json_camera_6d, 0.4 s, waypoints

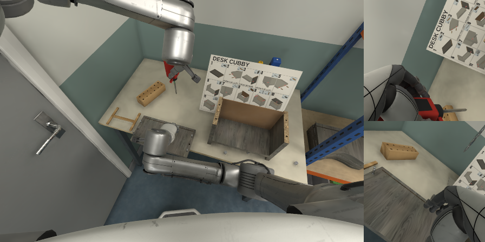R -67 92 770, -1 57 82, 29 -79 55, 104, tips 9 -10 133, 25 113 135, 6 113 135, -11 114 131. L -26 -191 653, -40 29 87, -49 73 -47, 36, tips 14 -24 134, 24 -77 136, 6 -75 135, -11 -73 132. Base. Head -5 56. Camera 1573, -1 -56 -83
{"right": {"position": [-0.067, 0.092, 0.770], "rotation": [-0.958, -0.238, 0.158, 0.285, -0.786, 0.549], "gripper": 0.104, "thumb": [0.009, -0.010, 0.133], "index": [0.025, 0.113, 0.135], "middle": [0.006, 0.113, 0.135], "ring": [-0.011, 0.114, 0.131]}, "left": {"position": [-0.026, -0.191, 0.653], "rotation": [0.774, 0.615, 0.152, -0.490, 0.733, -0.472], "gripper": 0.036, "thumb": [0.014, -0.024, 0.134], "index": [0.024, -0.077, 0.136], "middle": [0.006, -0.075, 0.135], "ring": [-0.011, -0.073, 0.132]}, "base": [0.000, 0.000, 0.000], "head": [-0.089, 0.976]}

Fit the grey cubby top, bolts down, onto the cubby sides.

{"right": {"position": [-0.076, 0.094, 0.768], "rotation": [-0.958, -0.234, 0.164, 0.285, -0.788, 0.545], "gripper": 0.104, "thumb": [0.009, -0.010, 0.133], "index": [0.025, 0.113, 0.135], "middle": [0.007, 0.113, 0.135], "ring": [-0.011, 0.114, 0.131]}, "left": {"position": [-0.037, -0.190, 0.649], "rotation": [0.780, 0.607, 0.150, -0.484, 0.738, -0.471], "gripper": 0.020, "thumb": [0.023, -0.074, 0.111], "index": [0.022, -0.045, 0.124], "middle": [0.006, -0.061, 0.130], "ring": [-0.011, -0.064, 0.129]}, "base": [-0.016, 0.087, -0.006], "head": [-0.088, 0.976]}
